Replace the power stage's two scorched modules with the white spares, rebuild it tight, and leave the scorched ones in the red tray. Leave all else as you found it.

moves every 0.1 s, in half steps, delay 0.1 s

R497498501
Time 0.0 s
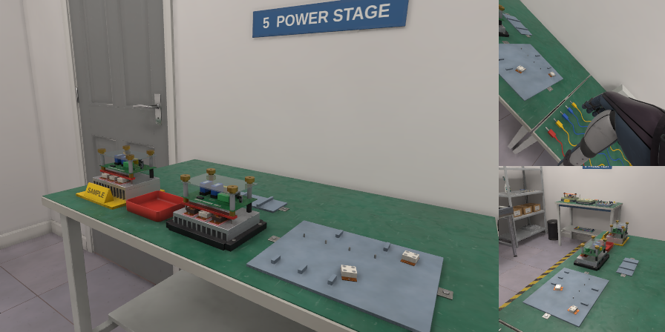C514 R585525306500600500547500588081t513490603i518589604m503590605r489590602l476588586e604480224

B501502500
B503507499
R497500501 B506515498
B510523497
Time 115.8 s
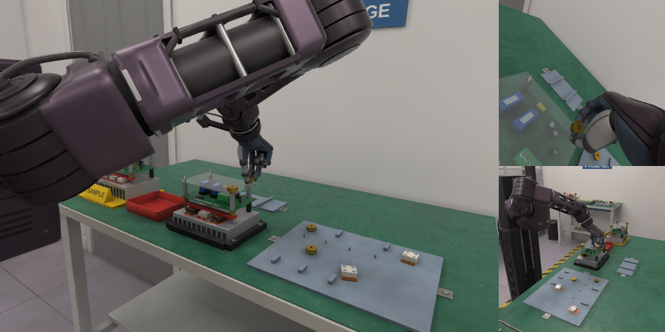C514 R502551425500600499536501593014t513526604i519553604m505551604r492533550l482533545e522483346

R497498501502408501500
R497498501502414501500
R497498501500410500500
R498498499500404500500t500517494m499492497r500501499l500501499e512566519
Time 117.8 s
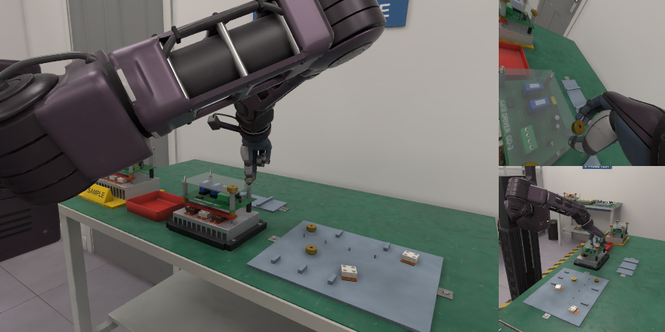C514 R502551424500600499516501599025t512520605i520558605m505558605r492534552l482533547e523483343

R498498503501618498500r500500502l500500501e455478576
R495498501500624500500l500500501e430458591
R496498500500624500500t500507500i500497501m500496501r500500502l500500502e399436596
R498498499501624498500e390444591
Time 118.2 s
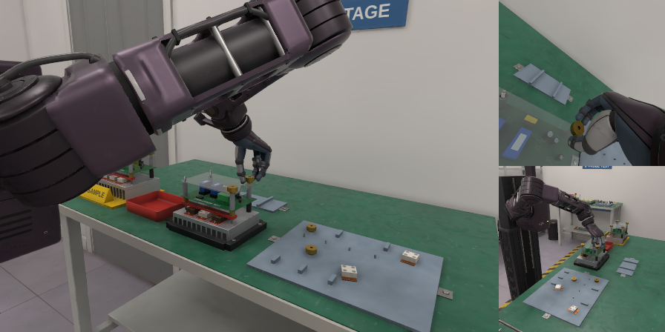C514 R502551425499600500580501560026t513520605i520558605m505558605r492534554l482533548e515480356

R500496500499612497500i500496500m500495500e399466577
R497498501500574500500t501504499i500499499m500499499
R499498502500520500500t502511497i500497499m500497498r500500499l501500499
R500500500500452500500t502516494i499494498m500495497r500500497l501500498
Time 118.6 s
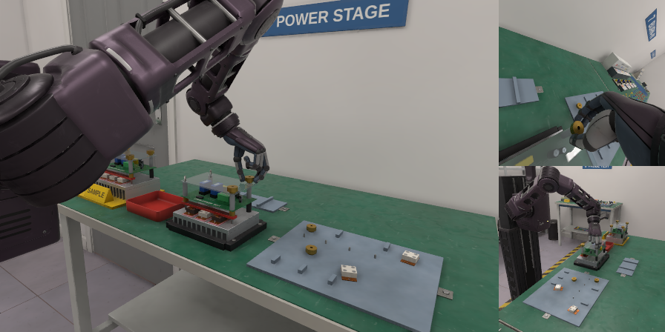C514 R502550425500600500600500494018t512524605i520554605m505554605r492534555l482533550e497473370

R501498498500404500500t502519492i499491497m500492496
R499498497499380502500t502520493m500492497l500500498e583510419
R500498500499376502500t501520493m500492497r499500498l500500498e606548407
R500498500500374500500r499500498e604562403
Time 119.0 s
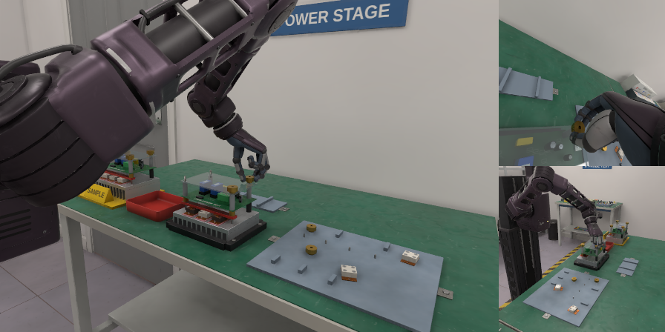C514 R501551425500600500591500541014t513526604i520552604m505553604r492534553l482533548e506472362

R500498500501378498500r500500498l500500498e584566408
R500498500501386498500t500520493r500500498
R500498500500394500500
R500498500502402501500t499519493r500500498l500501498
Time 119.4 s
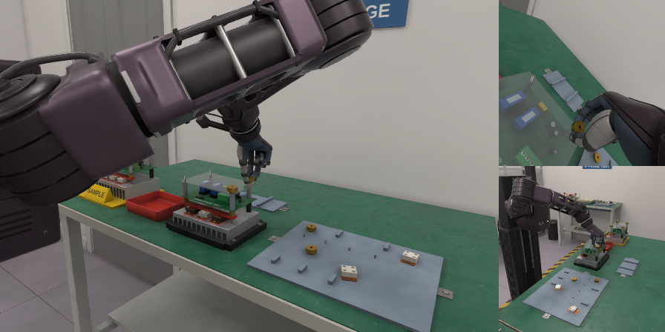C514 R501551425500600499533501594014t514527604i520552604m505553604r492534550l482533545e522484346

R500498500502408501500e519532479
R501498503502412501500
R501498503500408500500t499518493i499492498r500501499l500501499
R499498502502400501500
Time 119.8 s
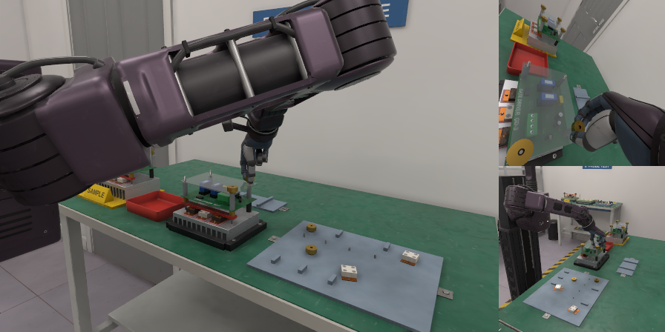C514 R502551424501600499479501598014t513527604i520553604m505554604r492534549l482534544e526490341

R499498502502392501500
R499498502501386503500e483546569
R497498501501398503500t498518493r500501499
R497498501501440503500
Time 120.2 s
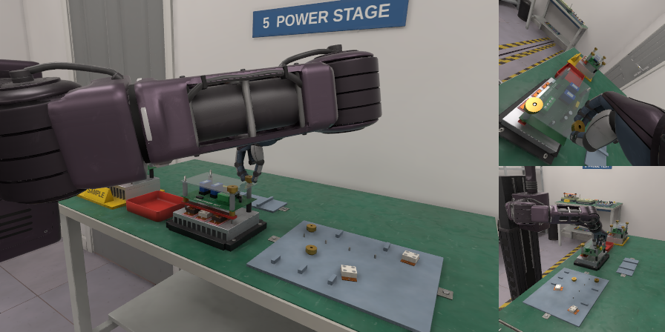C514 R502551425501600499417501555014t513527604i520553605m505554605r492535548l482535543e526502349

R497498501502478501500
hold
Rt499512496i499495498m500493497r499501500
Rt499509497i499496499m500494498
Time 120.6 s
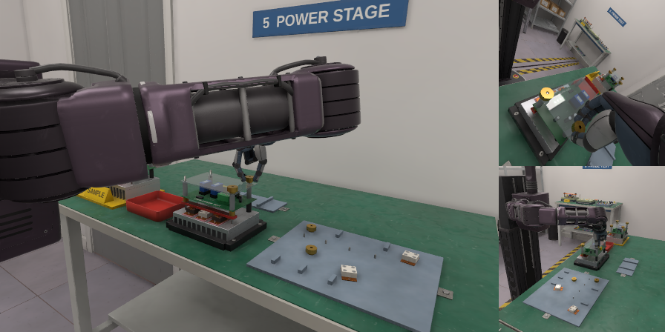C514 R502550425500600500405500532014t512527604i520552605m505554605r492536547l482535543e524504354

R497498501500498500500t500504499i500498499m500498499r500500499
R497498501500500500500t500499500i500501500m500501500r501499500
R497498501501538498500t500498500i500503500m500503500
R498498499501584498500t500497500i500504500m500504500
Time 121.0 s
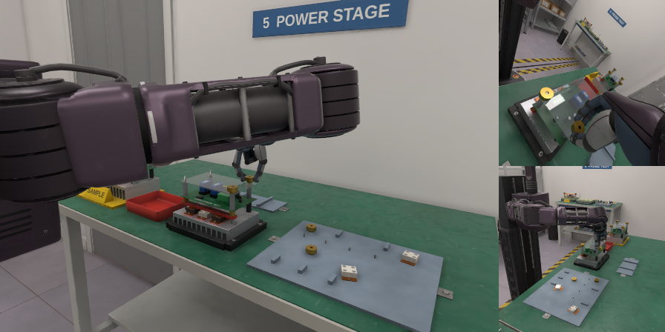C514 R502550425500600500406500533017t512525604i521554605m506555605r492535547l482535543e524505355

R499498497500612500500m500502500e521452424
R498498499500614500500
R495498501502604501500t500498500r500499501l500499503e487410467
R495498501502592501500t500498500
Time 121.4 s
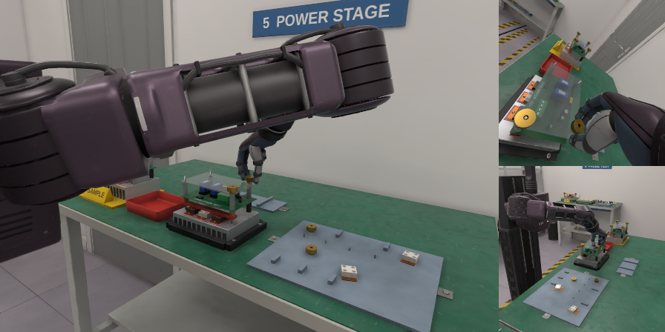C514 R502551425501600499450501587022t512523604i521557605m506558605r492535547l482535543e527496343

R497498498501584503500i499501500r499499505e474428501
R497498498499584502500m500501500l501498503e487470506
R497498501502588501500l501499503e499510513
R498498503503596499500r500500502l501499502e500522528
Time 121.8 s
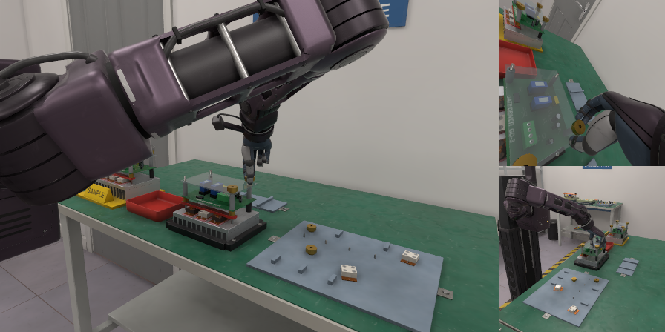C514 R502551424500600499498501600024t512521604i520558605m506558605r492534551l482533546e523483342

R501498503503608499500r500500502l500500502
R498498503500616500500e458478575
R496500502500622500500r500500502e426446589
R495500501498624499500t501505500i500497500m500496500e396426597
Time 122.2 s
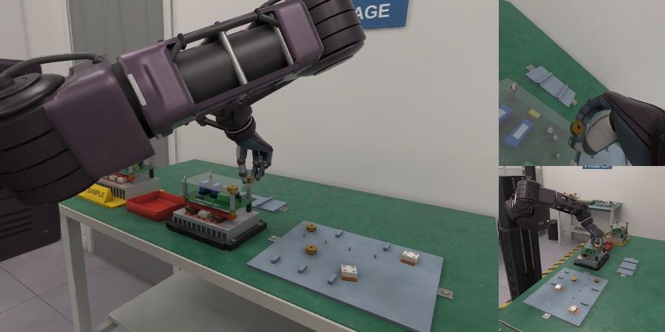C514 R502550425499600500563500578025t512521604i520558605m506559605r492534554l482533549e520484351

R498498499499624497500e388438592
R498496499501618498500m500496500e402466579
R498496499501580498500t500499500i500497501m500496501
R499498502500532500500
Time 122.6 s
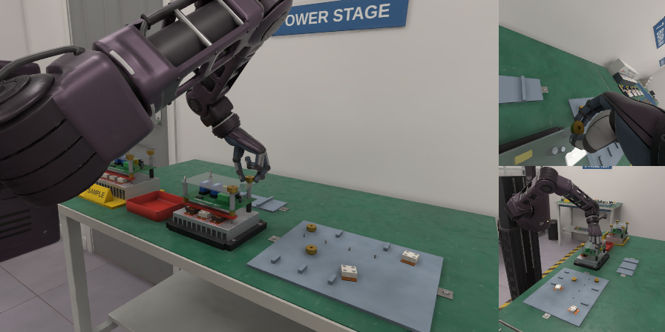C514 R502551425500600500600500508019t512524605i520555605m506555605r492534555l482533550e501473368

R500500500499466502500t501501500i500501500m499500500e511490481
R500500500499414502500t501509498i500499499m499498498
R498498496500384500500t501512497i500498499m500497498r500500497l501500498e567496426
R497498498500376500500t501513497i499496499m500496498e599538412
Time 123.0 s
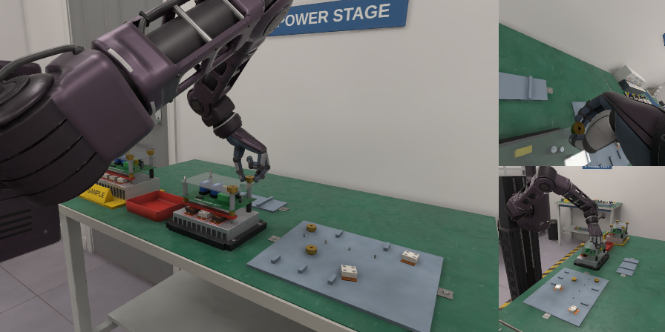C514 R502551425500600500596500528017t513524604i520554605m505553605r492534555l482533550e501472366

R498498499500376500500t500513496i499495498m500495498e605564404
R500498500500378500500t500513496i499494498m500493497r500500498l501500498e591572405
R500498500501386498500t500515495i499493498m500492497r500500498
R500498500500394500500t499517494i499492498m500492497r500500498l500500498
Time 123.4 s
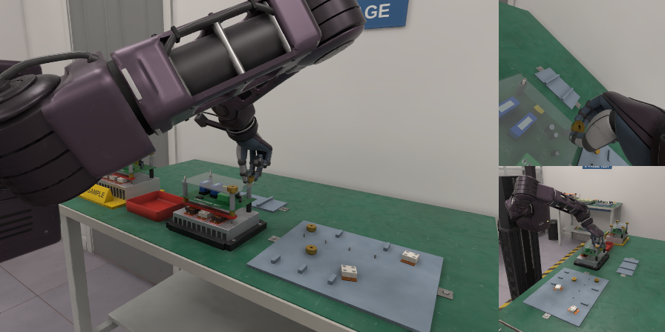C514 R502551425500600499544501590014t515526604i520554605m505552604r492533552l483533547e519481349

R500498500502402501500t499518493r500500498l500500498
R499498502501408503500i499491497m500491496r500500498e518526478
R499498502502414501500r500501498l500501498
R499498502500412500500
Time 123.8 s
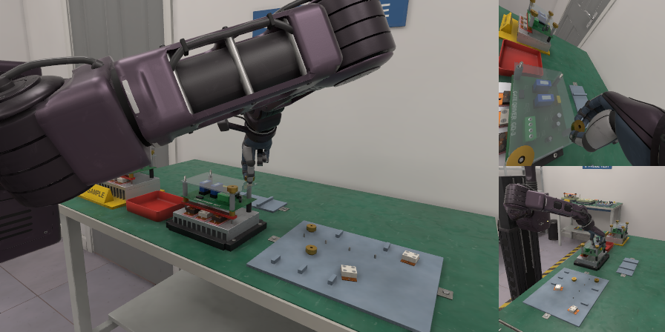C514 R502550425500600499481501598013t515527604i520553605m505553605r492533549l482533545e525487341

R497498501500404500500
R497498501499396502500
R497498501499386502500t498517493r500501499l500501499e486552564
R497498501502392501500t498511497i499495499m500494498l500501500
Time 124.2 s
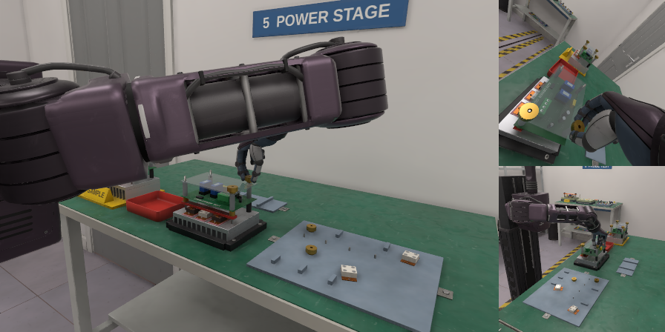C514 R502550425500600499425501566013t514527604i520553605m505552604r492534548l482534543e528500345

R496498500502428501500t500502500i500499500m500498500r500499500l500500501
R497498498501484498500t501499500i500501500m500501500r500499501l500499500
R498498499499548497500t500497500i500504500m500504500l500499500e514482460
R498498499499594497500
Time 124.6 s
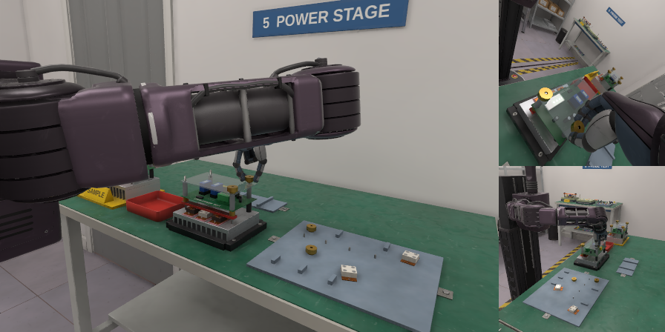C514 R502550425500600500407500536017t515525604i521555605m505554605r492534548l482534544e524505354

R498498499500614500500e517448431
R496498500503612499500t500498500m500502500r500500502l501500501e501424447
R496498500502600501500t499498500r500500503l501499504
R496498500502588501500t499498500r500499503
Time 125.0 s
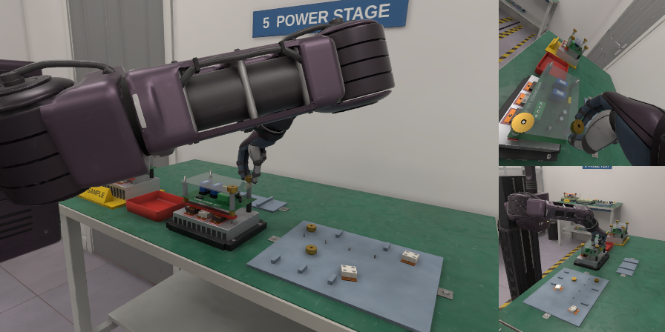C514 R502550425501600500454501589022t514522604i520558605m505557605r492534550l482533544e527495343

R497498498501582503500r500500502e475436504
R497500498500586500500t499499500i499501500m500501500r500500502e487476511
R497498501500592500500l500500502e499512518
R500498504503600499500r500500502
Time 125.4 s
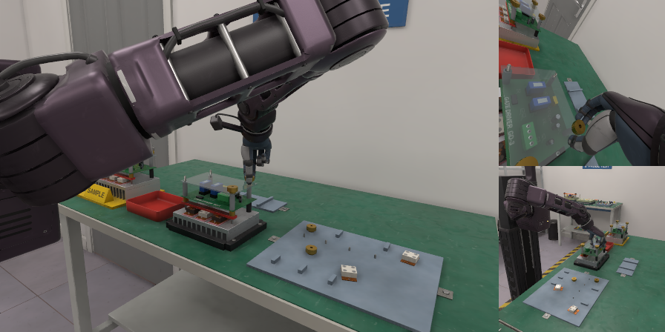C514 R502551424500600499510501600025t513521604i520558605m505558605r492533553l482532547e523483342

R500498504503610499500
R496498502500618500500r500500502l500500501e451472578
R495498501500622500500e420444592
R497498501500624500500t500505500i500496500m500496500e390426595
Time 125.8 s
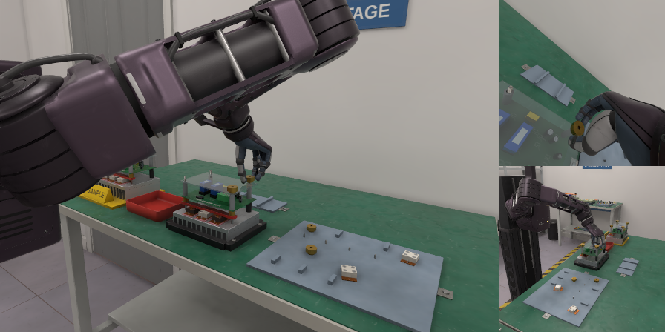C514 R502550425499600500574501567025t513521604i519558605m505559605r492533555l482532549e519483352

R500498500499628497500e388444592
R498496499499610497500i500496500m500496500e411474573
R498498499500568500500t500499500i500496500m500496500
R500498500500512500500t501505499i500499500m500499500
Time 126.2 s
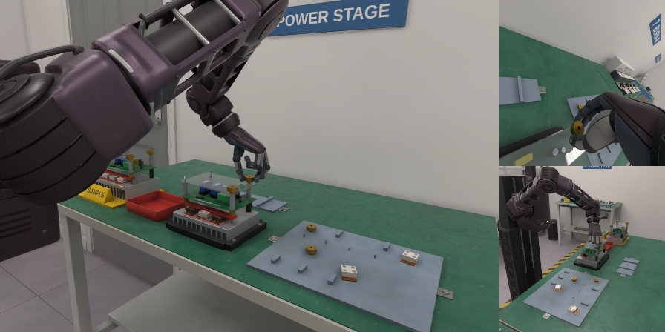C514 R502550425500600500600500497019t512523605i519554605m505554605r492533555l482532550e500473369

R500500500500448500500t502512497i500497499m500497499r500500498l500501499
R498498499500402500500t502514496i500497498m500497498l501500498e544482442
R498500496500380500500m500496498r500500497l501500498e576506419
R499500497499374502500t500514496i499496499l501500498e602546407
